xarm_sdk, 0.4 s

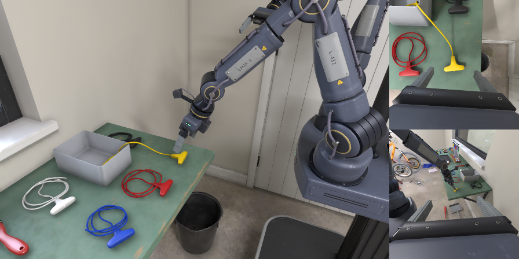R 414 -132 1210, 26 84 -47, 97 -24 10, 110. L 522 246 920, 38 2 -93, -4 -100 -4, 99. Camera 194 896 1402, 35 -78 -51, -91 -42 1
right.set_servo_cartesian([413.9, -132.2, 1209.7, 168.6, -61.2, 86.0])
right.set_gripper_position(850)
left.set_servo_cartesian([521.7, 245.7, 920.5, -177.6, -22.2, -3.4])
left.set_gripper_position(765)

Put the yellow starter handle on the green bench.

right.set_servo_cartesian([413.9, -132.2, 1209.8, 168.4, -61.1, 86.1])
left.set_servo_cartesian([499.4, 244.2, 959.4, -175.7, -31.3, -3.9])
left.set_gripper_position(850)
